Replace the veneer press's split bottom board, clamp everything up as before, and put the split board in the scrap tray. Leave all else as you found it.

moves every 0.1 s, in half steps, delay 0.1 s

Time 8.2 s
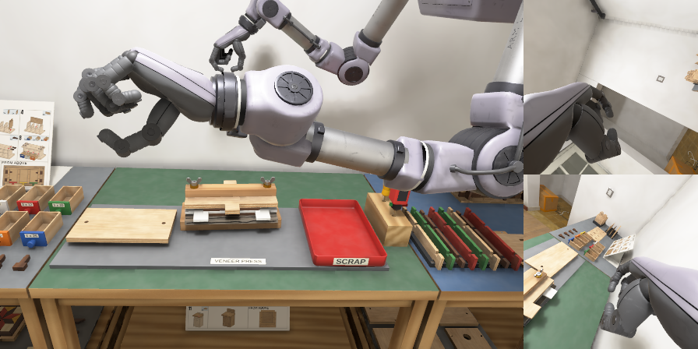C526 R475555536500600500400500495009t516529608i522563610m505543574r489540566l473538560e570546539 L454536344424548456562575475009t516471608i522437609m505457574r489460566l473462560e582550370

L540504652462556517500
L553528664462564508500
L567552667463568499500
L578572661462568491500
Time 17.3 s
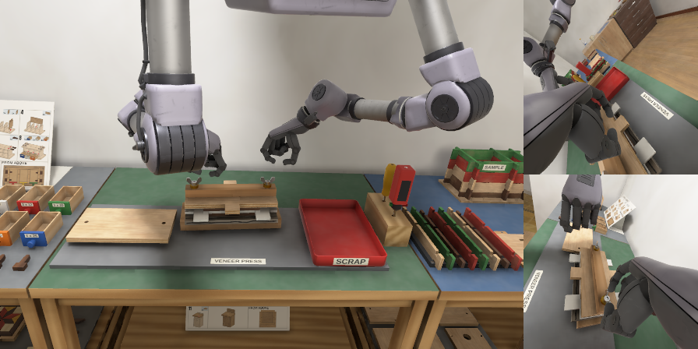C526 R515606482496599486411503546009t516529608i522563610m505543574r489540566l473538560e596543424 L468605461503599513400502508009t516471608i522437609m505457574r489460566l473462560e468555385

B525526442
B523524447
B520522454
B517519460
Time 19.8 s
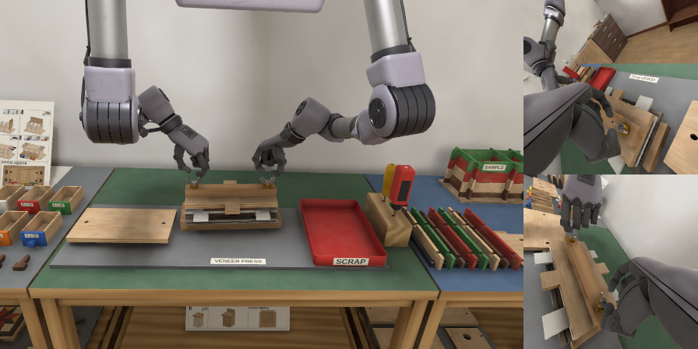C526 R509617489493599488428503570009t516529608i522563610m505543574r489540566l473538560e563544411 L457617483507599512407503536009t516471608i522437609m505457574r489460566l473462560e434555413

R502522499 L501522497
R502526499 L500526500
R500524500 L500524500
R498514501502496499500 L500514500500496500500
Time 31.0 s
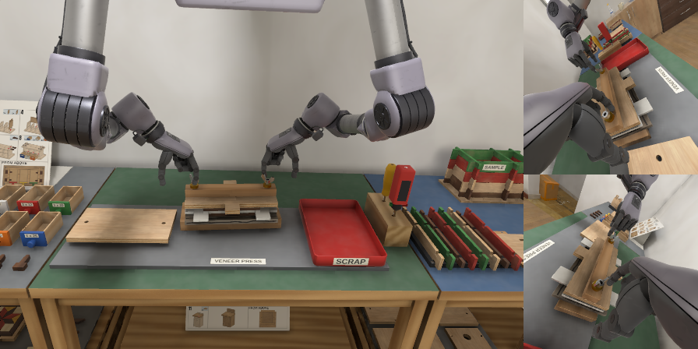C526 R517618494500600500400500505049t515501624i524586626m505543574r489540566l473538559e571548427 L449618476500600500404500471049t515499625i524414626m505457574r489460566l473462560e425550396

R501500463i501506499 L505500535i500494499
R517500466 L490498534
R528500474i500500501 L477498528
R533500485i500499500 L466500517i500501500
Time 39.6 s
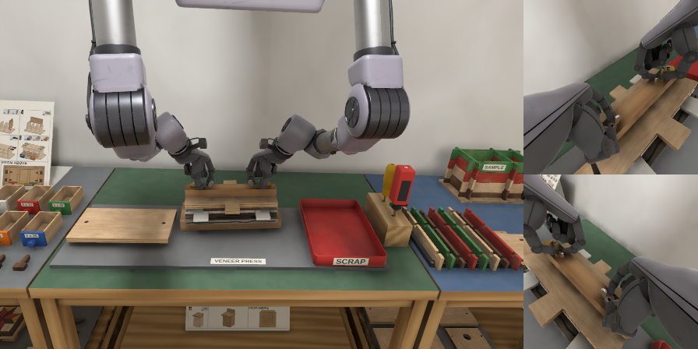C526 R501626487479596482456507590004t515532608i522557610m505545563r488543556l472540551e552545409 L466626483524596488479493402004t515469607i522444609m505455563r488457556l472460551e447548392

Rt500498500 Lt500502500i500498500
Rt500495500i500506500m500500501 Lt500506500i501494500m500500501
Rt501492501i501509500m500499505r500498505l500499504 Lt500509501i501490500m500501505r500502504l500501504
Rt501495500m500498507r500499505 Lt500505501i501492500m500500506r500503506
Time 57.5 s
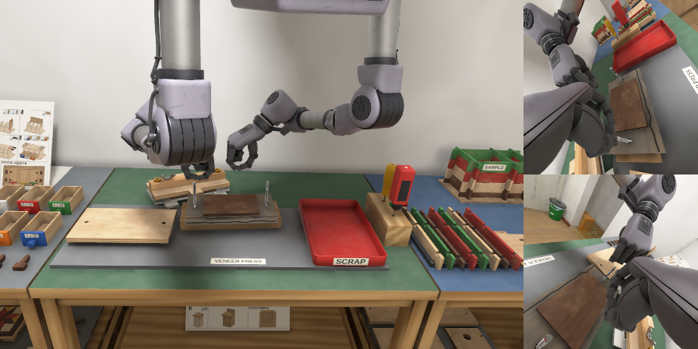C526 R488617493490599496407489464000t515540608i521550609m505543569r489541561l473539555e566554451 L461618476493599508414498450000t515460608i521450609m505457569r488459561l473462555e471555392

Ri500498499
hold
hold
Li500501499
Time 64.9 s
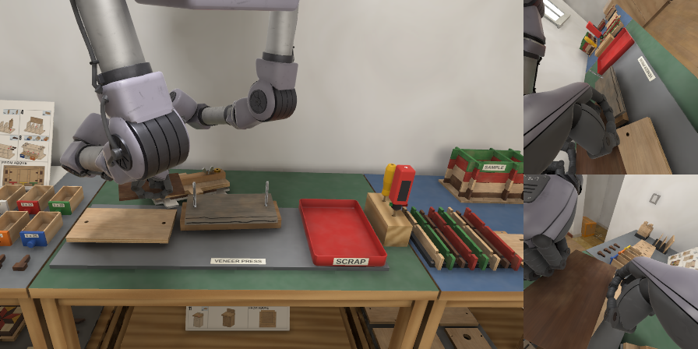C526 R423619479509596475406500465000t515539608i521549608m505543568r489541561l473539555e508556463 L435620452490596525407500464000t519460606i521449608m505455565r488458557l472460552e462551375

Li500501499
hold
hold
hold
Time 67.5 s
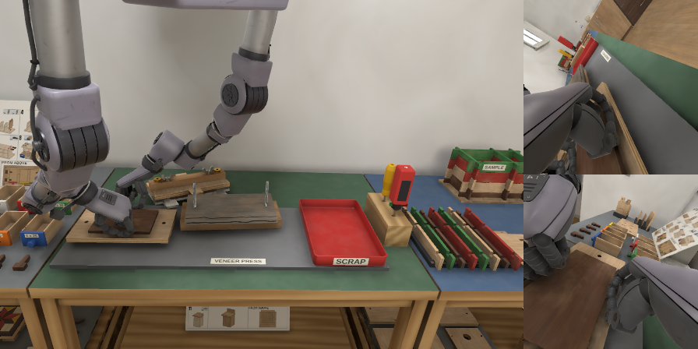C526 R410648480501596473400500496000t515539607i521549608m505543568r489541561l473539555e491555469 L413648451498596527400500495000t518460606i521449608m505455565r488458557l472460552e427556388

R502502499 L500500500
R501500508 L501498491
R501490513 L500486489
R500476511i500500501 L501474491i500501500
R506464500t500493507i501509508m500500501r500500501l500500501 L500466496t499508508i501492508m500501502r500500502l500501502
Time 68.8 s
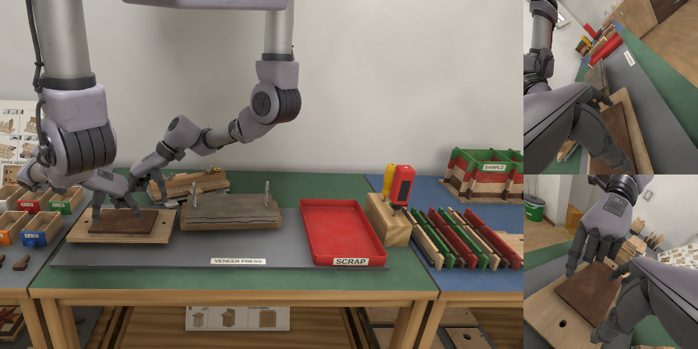C526 R425634474497599488404495474061t515495624i525599625m505543574r489540566l473538559e511555452 L413634453501599511405505469065t515507624i525400626m505456574r489460566l473463559e431556385

R558474467516476509500 L498476518483470489500
R560476466516476509500 L498476516481472490500t501499500i500501500
R560476466518474508500 L498476516482470492500t500499500
R566480455516472507500 L495472526484468493500
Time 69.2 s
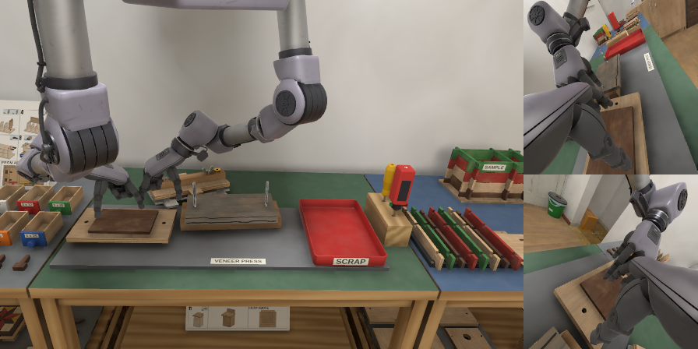C526 R436628469492600499409493459061t515494624i525598626m505543574r489540566l473538559e523551443 L413629455507600500413506451063t515506624i525401626m505456574r489460566l473463560e431556387

R561478463516474509500 L497474520484470491500
R558476467516476509500 L498476518481468490500
R559476469518476508500 L499478515481470490500
R558476467518476508500 L497478514484470491500
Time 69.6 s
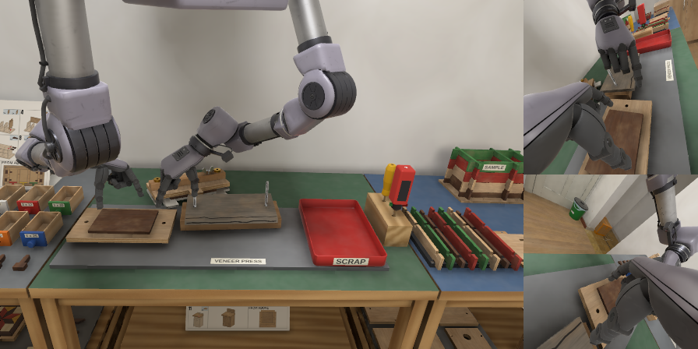C526 R450622460484598511420494440062t515494624i525598626m505543574r489540566l473538559e536543433 L413623459515598488429502430062t515505624i525402626m505456574r489460566l473463560e431556389

R560476466516476509500 L499476515484470491500
R553480471514478509500 L501480513484474491500
R548482475514480508500 L499482513484476493500
R535486480510486505500 L497486508490482495500
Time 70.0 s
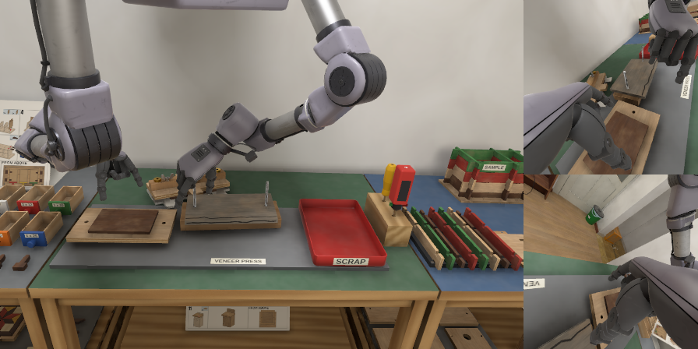C526 R461618454476595519431497428062t515494624i525598626m505543574r489540566l473538559e546534426 L413618461524595481444497417062t515505624i525402626m505456574r489460566l473463560e430556391

R521492488507492502500 L498492505494490496500
R509498495503496501500 L499496503
R502500499
hold
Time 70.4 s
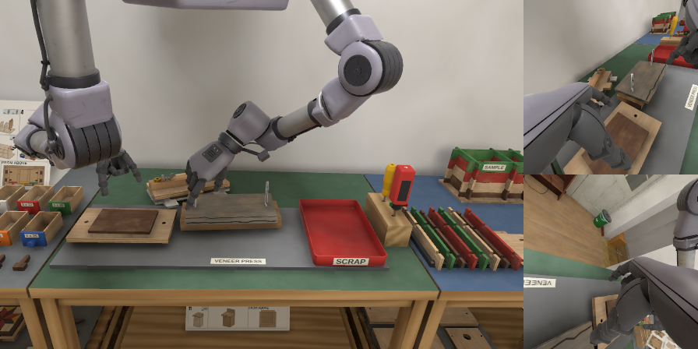C526 R467615450470593523438500421062t515494624i525598626m505543574r489540566l473538559e551529424 L413616463530592477453493412062t515505624i525402626m505456574r489460566l473463560e430556391

hold
hold
hold
R503500501
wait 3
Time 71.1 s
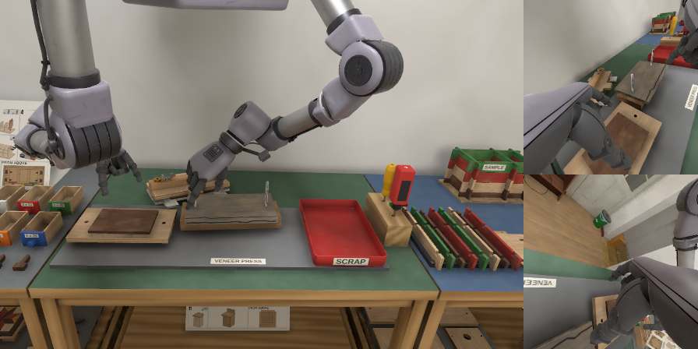C526 R468615451470593523438500421062t515494624i525598626m505543574r489540566l473538559e551529424 L413616463530593477453493412062t515505624i525402626m505456574r489460566l473463560e430556391

B500499499
B498492497
R500500500 B496479492
B493464485
B491453480
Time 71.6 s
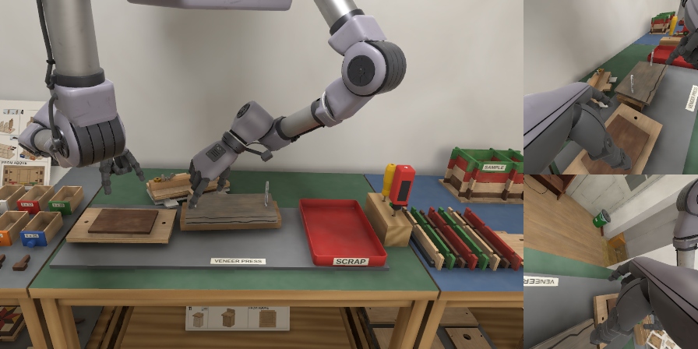C526 R469615452470593523438499422062t515494624i525598626m505543574r489540566l473538559e554529425 L415616464530593477453493412062t515506624i525402626m505456574r489460566l473463560e433556394

B489446478
B488442477
B489446478
B491452480
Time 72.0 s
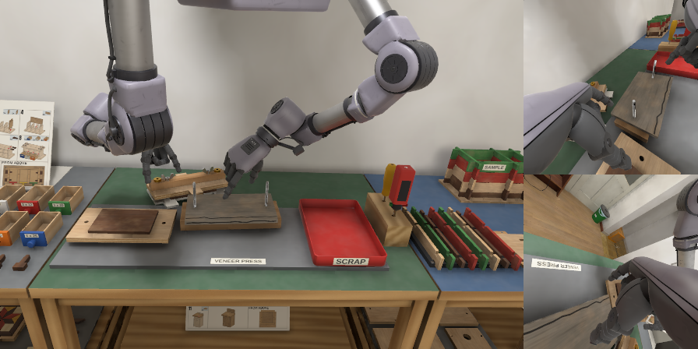C526 R489615465472593525433500426062t515494624i525598626m505543574r489540566l473538559e573529434 L436616481529593475447493415062t515506624i525402626m505456574r489460566l473463560e450556410

B493462484
B495475490
hold
hold
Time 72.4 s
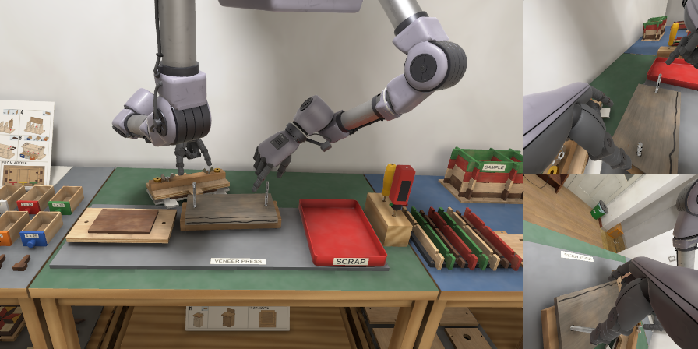C526 R509615476474593526429500430062t515494624i525598626m505543574r489540566l473538559e588529439 L457616495527593473443493418062t515506624i525402626m505456574r489460566l473463560e464556422

hold
hold
hold
hold
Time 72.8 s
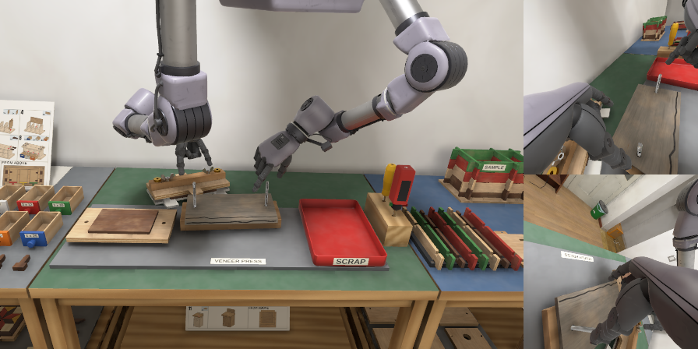C526 R508615476473593526429500430062t515494624i525598626m505543574r489540566l473538559e587529439 L456616495527593473443493418062t515506624i525402626m505456574r489460566l473463560e464556422

R500510500 L501510502
R503522501 L499522503
R504544499 L497544503
R506562498 L495562504
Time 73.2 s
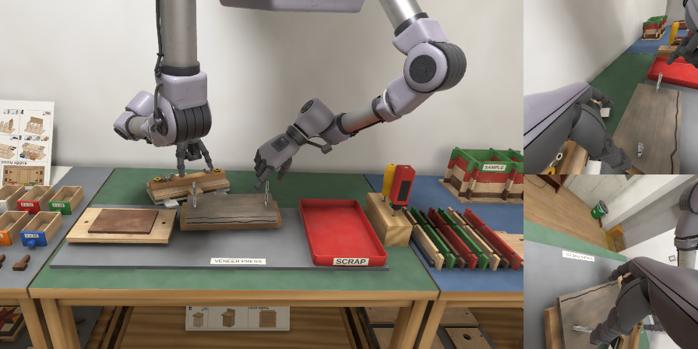C526 R509617476473593526429499430062t515494624i525598626m505543574r489540566l473538559e587530440 L456618495527592473443493418062t515506624i525402626m505456574r489460566l473463560e463556423

R505570496 L495570504
R505566496 L493566505
R505550496 L495550504
R503530497 L496530501
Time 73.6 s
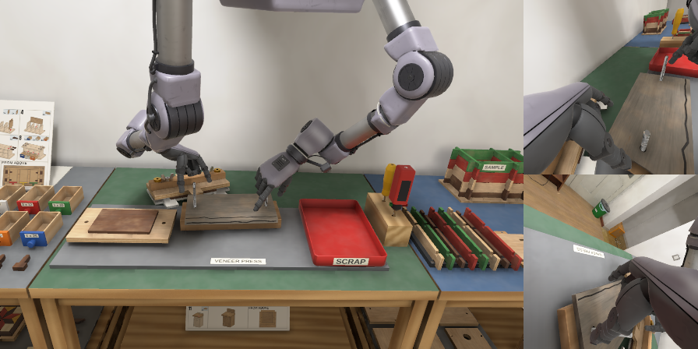C526 R510631475473593526429499429062t515494624i525598626m505543574r489540566l473538559e583535444 L455632496527592473443493418062t515506624i525402626m505456574r489460566l473463560e458555427

R502514499 L500514500501500502500
L500504500
R502500499
hold
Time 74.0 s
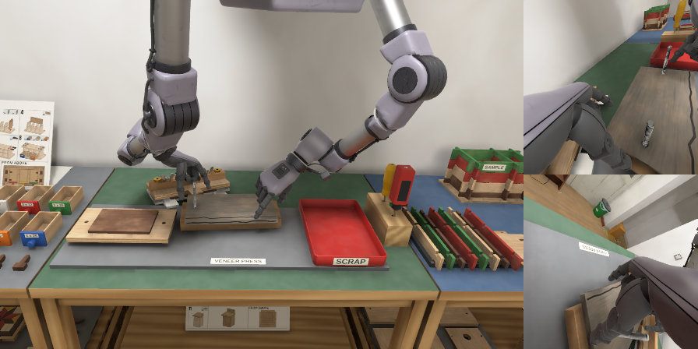C526 R510636475473593526429499430062t515494624i525598626m505543574r489540566l473538559e582536445 L454637496527593473443493418062t515506624i525402626m505456574r489460566l473463560e457555429

hold
hold
R497500499
hold
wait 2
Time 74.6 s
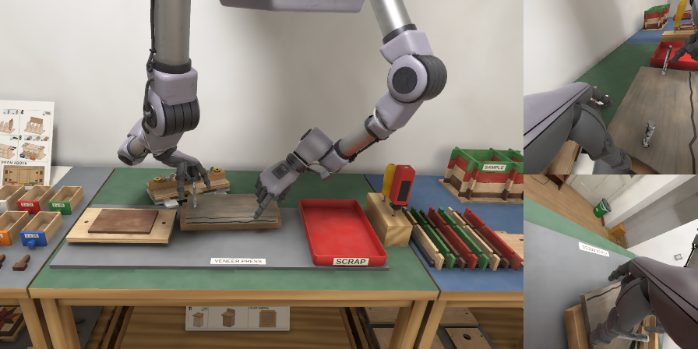C526 R510636475473593526429500430062t515494624i525598626m505543574r489540566l473538559e582536445 L454636496527593473443493418062t515506624i525402626m505456574r489460566l473463560e457555429

R498508501 L500508500
R499516503 L500518500
R499524503 L499524498
R501526502 L501526497
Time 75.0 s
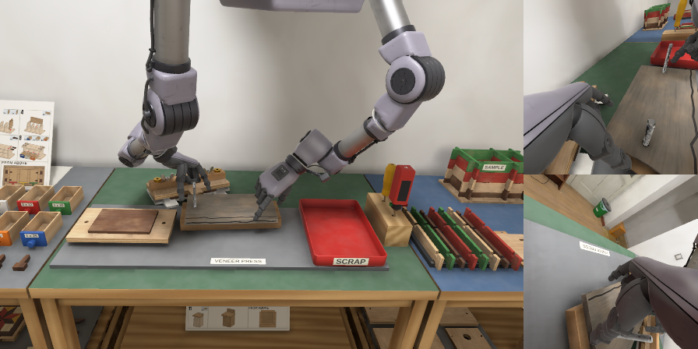C526 R510637475473593526429499430062t515494624i525598626m505543574r489540566l473538559e581537445 L454638496527593473443493418062t515506624i525402626m505456574r489460566l473463560e456555430

R498522501 L503522497
R497516503 L503516497
R494508507 L505508496
R494502507t500502500i500499500 L507502495t500498500
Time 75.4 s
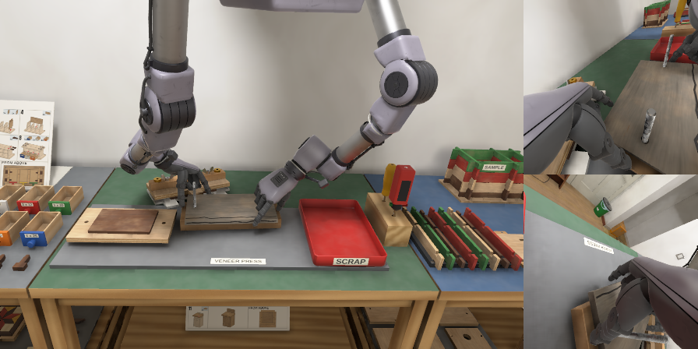C526 R509642475473593526429499429062t515494624i525598626m505543574r489540566l473538559e579540447 L455643496527593473443493418062t515506624i525402626m505456574r489460566l473463560e454554432

R495500504t500506500i500496500 Lt500495500i500503500
L504500499
R496498501t500500501i500496500 Lt500501500i500503499
R496498501t500503500i500499500 L503500497t501498501i500499500
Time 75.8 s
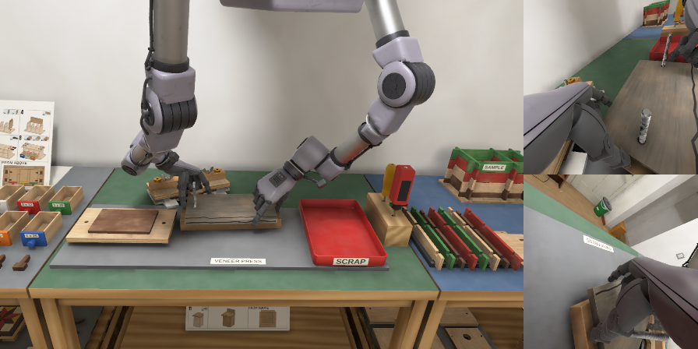C526 R509642476473593526429500430058t515497624i525596626m505543574r489540566l473538559e578540448 L456643495527593473443493418059t515503624i525403626m505456574r489460566l473463560e455555431

R497500503t500508501i500495501m500500499r500500499l500500499 L503500497t502493501i500504501m500500499r500500499l500500499
R497500503t500514501i500492501m500500497r500500497l500500497 L503500497t502487502i500508502m500500497r500500497l500500497
Rt499515501i499489501 Lt502486501i499511501
Rm500500497r500500497 Lm500500497r500500497
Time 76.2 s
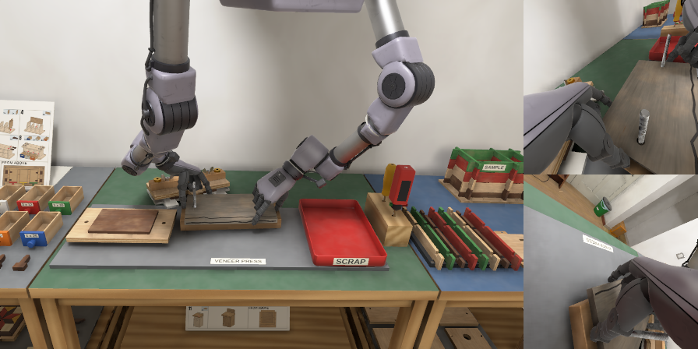C526 R508642477473593526429499429056t516497624i525594626m505543573r489540565l473538558e578540448 L456643495526593473443493418058t513503624i525404626m505456573r489460565l473462559e456555430

R496494501m500500497r500500497l500500498 L504494499i499510501m500500497r500500497l500500498
R496486501m500500497l500500498 L503488497t504488501m500500497r500500497l500500498
R496482501t498513501m500500497r500500497l500500498 L506484498t505489501m500500497r500500497l500500498
R497482503m500500497r500501497l500500498 L504484499499500498500m500500497r500499497l500500498
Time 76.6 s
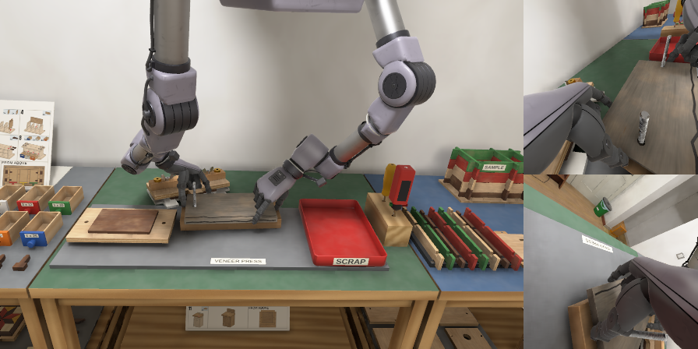C526 R508641476474593526429500429055t516499625i525594626m505544569r489540561l473538555e578540448 L456642495526593473443493418055t512501624i525405626m505456569r489460561l473462556e456555430

L504490499
Ri500490501m500500497r500501497l500501498 Lm500500497r500499498l500499498
hold
Lm500500497r500499498l500499498
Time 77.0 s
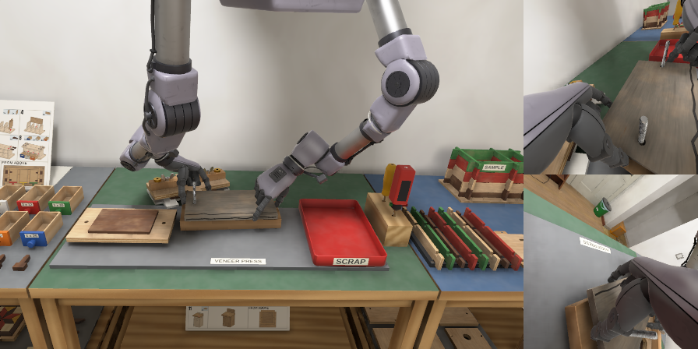C526 R508639477474593526429500429055t516499625i525593626m505544566r488541558l473538553e579539447 L456640495526593474443493418055t513501624i525406626m505456566r488459558l473462553e457555429

R494496502i500491501m500501498r500501499l500501499 L506498498
R494488502 L506490498
R496478501 L506480498t506488501m500499499r500499499l500499499
R497462503t498513501i500491501r500501500l500501499 L506464498
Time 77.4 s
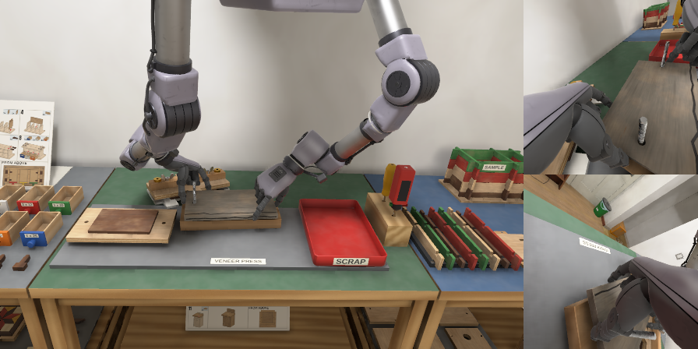C526 R508638476474593526429500429055t516498625i525593626m505544563r488542556l472539552e580539447 L456639495526593474443493418055t513501624i525406626m505456563r488458556l473461552e458555428

R495448504 L504450499
R494440502 L506442498
R494438502 L506440500
R496438501 L506438500
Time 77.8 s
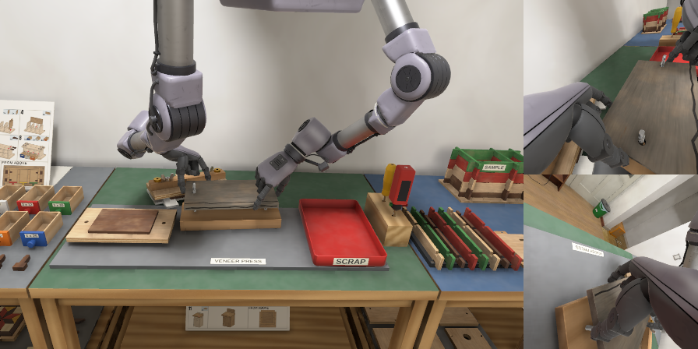C526 R508628477474593526429500429055t516498625i525593626m505545563r488543556l472540551e583535443 L456629495526593474443493418056t513501624i525406626m505455563r488457556l472460551e461556424

R495442504 L504444499
R495454504 L504456499
R496470501 L506472498
R496484501 L506486498
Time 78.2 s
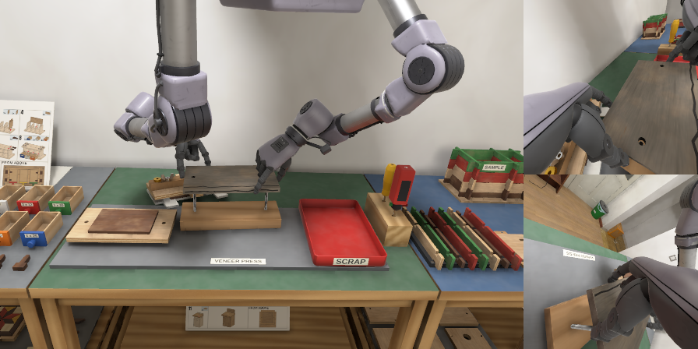C526 R508617477474593526429500429056t516498625i525593626m505545563r488543556l472540551e587530440 L456618495526593474443493418056t513501624i525406626m505455563r488457556l472460551e464556422

hold
R495498504
Rt497513501i501491501
B500500501
B496496508
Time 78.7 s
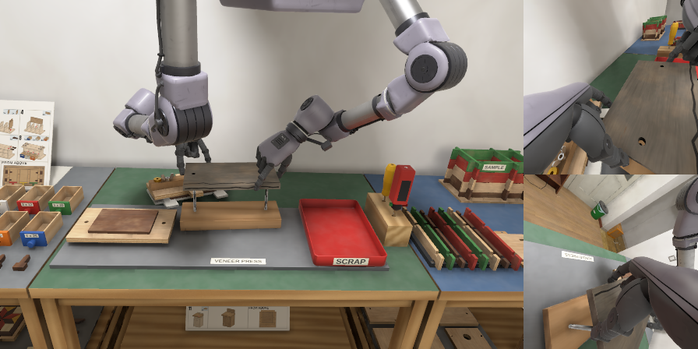C526 R508615476474593526429500429056t516498625i525593626m505545563r488543556l472540551e588529440 L456616495526593474443493418056t513501624i525406626m505455563r488457556l472460551e464556422

Ri501492501 B490487520
Ri501492501 B483476534
Ri501492501 B477467548
Rt497513501i501492501 Lt507488501i498508501l500499500 B472460558
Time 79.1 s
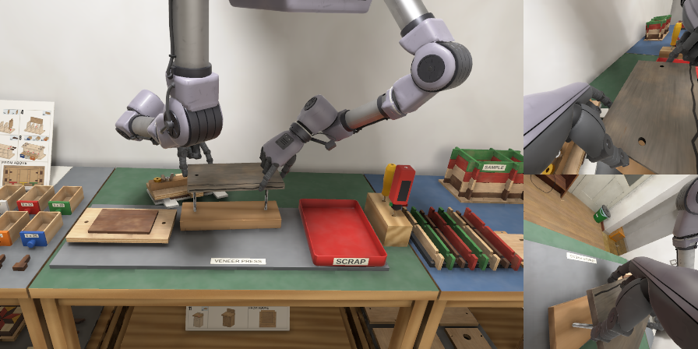C526 R513615477472593524433500426056t516498625i525593627m505545563r488543556l472540551e594529445 L459616492528593475447493415056t513501624i525406626m505455563r488457556l472460551e472556419

Ri501492501 B469455566
Ri501492501 B467451571
Ri501492501 B466449574
Ri501492501 B467451571
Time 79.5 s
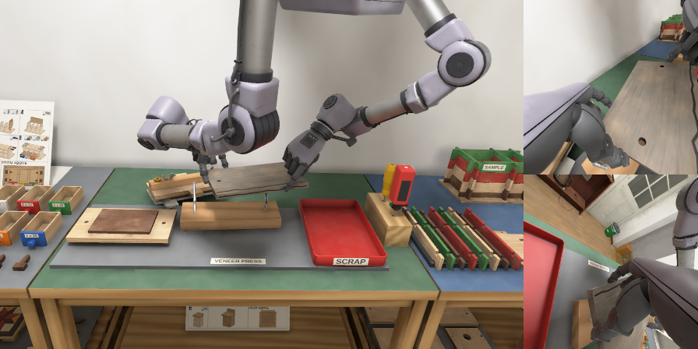C526 R530615479468593518449500414056t515498625i525593627m505545563r488543556l472540551e616529464 L474616484532593481465493407056t514502624i525406626m505455563r488457556l472460551e500556415

Ri501492500 B469453568
Ri501492500 B473460559
Ri501492500 B477466551
Ri501492501 B482474538
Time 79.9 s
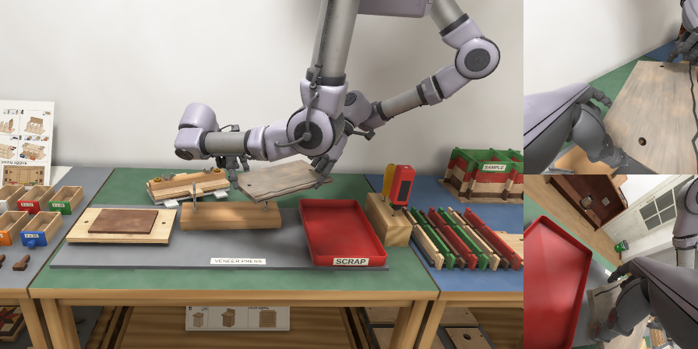C526 R547615486465593512467500405056t515498625i525592626m505545563r488543556l472540551e634529488 L491616479536593488484494401056t514502624i525406627m505455563r488457556l472460551e530556417

Ri501492501 B489484523
Rt497514501i501492501 B495494509
Ri501492501
Ri501492501
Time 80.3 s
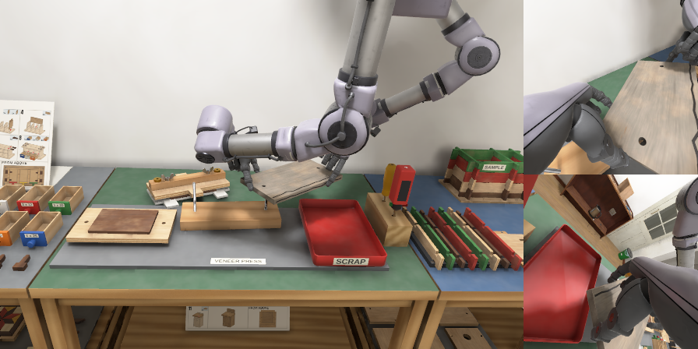C526 R553615490464593509475500403056t515498625i525592626m505545563r488543556l472540551e639529499 L498616479536593491492493401056t514502624i525406627m505455563r488457556l472460551e542556420

Ri501492501
Ri501492501
Ri501492501
Ri501492501
Ri501492501
Rt496513501i501492501
Ri501492500
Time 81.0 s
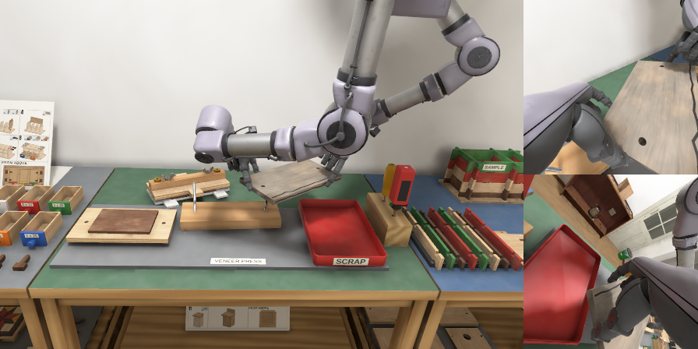C526 R552615490464593509475499403056t515498625i525593627m505545563r488543556l472540551e639529499 L498616478536593491492493401056t514502624i525406627m505455563r488457556l472460551e542556420

Ri501492500 L506498500499498498500
R499498503501496502500i501493501 L511498496499494498500
R505498507501490502500t497514501i501493501 L520500490500490500500
R515498511500482500500i501493501 L535502480500482500500
R522498517500476500500i501493501 L548500469499474498500
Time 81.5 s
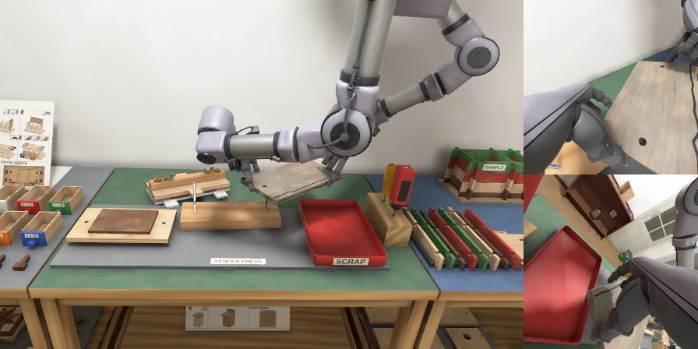C526 R553615490464593507478499402056t515497624i525592627m505545563r488543556l472540551e640530500 L499616477536593492496493400056t514502624i525407627m505455563r488457556l472460551e545556418

R528498521503468501500i501493501 L560500462499468498500i498507501
R528500521501464502500i501493501 L568500459499464498500i498507501
R528502521501462502500i501492500 L571504457499462498500i498507501
R525508520501464502500i501492500 L574508458499462498500i498507501
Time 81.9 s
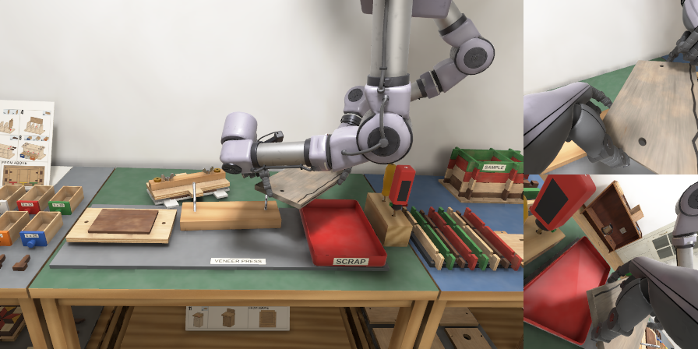C526 R560615494463593500500499400056t515497624i525592627m505545563r488543556l472540551e642530511 L510616470537593500517493402056t514502624i525406627m505455563r488457556l472460551e561555407

R524516518500464500500i501493500 L577516460501462497500i498507501
R521524515500464500500i501493501 L575526462502462499500i498507501
R518534514501462502500i501493501 L577536466500462500500i498507501
R520544512501462502500i501493501 L581546466499462498500i498507501
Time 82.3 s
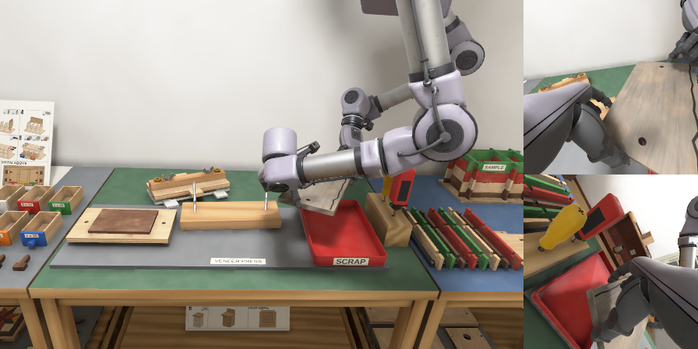C526 R566617498464593491523499403056t515497624i525592626m505545563r488543556l472540551e640533519 L523618462536593510540494409056t514502624i525406627m505455563r488457556l472460551e580547396

R519550510500464500500i501493501 L583552470499462498500i498507501
R516552507500464500500i501493501 L579552471500464500500i498507501
R508544505500466500500i501492501 L572544476500466500500i498507501
R503538503500470500500i501493501 L561540481499470498500i498507501
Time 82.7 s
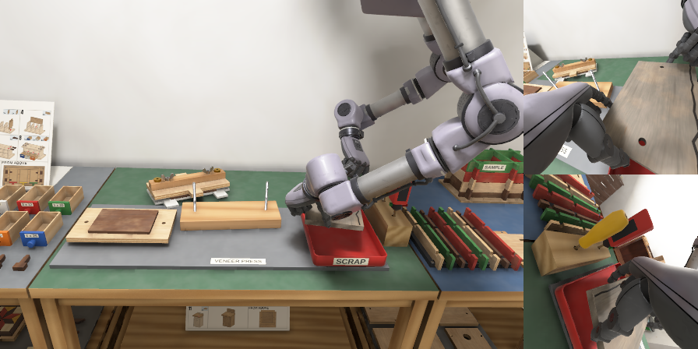C526 R571629501468593480552500415056t515498625i525592627m505545563r488543556l472540551e633538522 L541630454532593520566494425056t514502624i525407627m505455563r488457556l472460551e595537394

R504540499500480500500i501493500 L545542489499480498500i498507500
R504544494502490499500i501493500 L528548495499490498500i498507500
R503532492506498500500i501493500 L513542499504496499500i498507501
R499516492509500501500i501493501 L503534501508498499500i498507501
